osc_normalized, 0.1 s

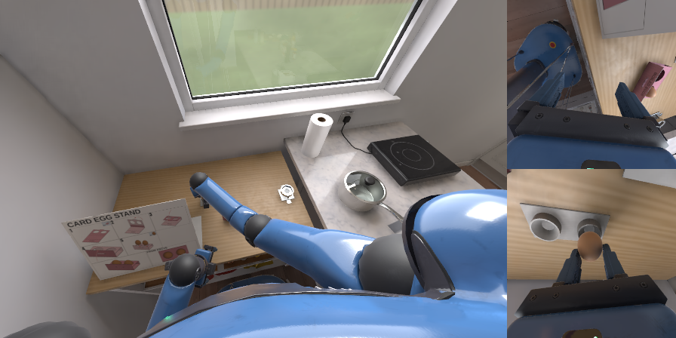R 605 143 890, 35 12 -93, -34 94 0, 41. L 253 124 938, 19 -9 -98, 89 -41 21, 94. Base. Camera 104 -16 1665, 61 -13 -78, -22 -98 0

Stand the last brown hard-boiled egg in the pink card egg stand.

[-0.034, -0.032, 0.082, 0.000, 0.000, -0.013, 0.22, 0.000, 0.000, 0.000, 0.000, 0.000, 0.000, -1.00, 0.000, 0.000, 0.000]
